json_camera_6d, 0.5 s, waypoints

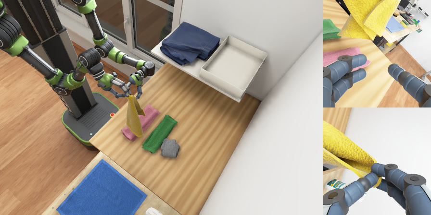R -166 -64 985, 86 51 2, 42 -67 -61, 0, tips 0 -4 144, 12 1 146, -12 2 145. L -186 -63 1270, -21 95 -23, -84 -29 -45, 30, tips 0 24 146, 12 -23 146, -12 -22 147. Base. Camera 1241, 5 -52 -85
{"right": {"position": [-0.166, -0.064, 0.985], "rotation": [0.296, -0.536, 0.791, 0.416, -0.672, -0.612], "gripper": 0.000, "thumb": [0.000, -0.004, 0.144], "index": [0.012, 0.001, 0.146], "middle": [-0.012, 0.002, 0.145]}, "left": {"position": [-0.186, -0.063, 1.270], "rotation": [0.499, -0.100, -0.861, -0.842, -0.292, -0.454], "gripper": 0.030, "thumb": [0.000, 0.024, 0.146], "index": [0.012, -0.023, 0.146], "middle": [-0.012, -0.022, 0.147]}, "base": [0.000, 0.000, 0.000]}

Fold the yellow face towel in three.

{"right": {"position": [-0.174, -0.070, 0.986], "rotation": [0.375, -0.782, 0.498, 0.242, -0.436, -0.867], "gripper": 0.000, "thumb": [0.000, 0.023, 0.126], "index": [0.012, -0.022, 0.132], "middle": [-0.012, -0.019, 0.133]}, "left": {"position": [-0.181, -0.061, 1.275], "rotation": [0.697, 0.138, -0.703, -0.637, -0.332, -0.696], "gripper": 0.030, "thumb": [0.000, 0.025, 0.146], "index": [0.012, -0.023, 0.146], "middle": [-0.012, -0.022, 0.147]}, "base": [0.000, 0.000, 0.000]}
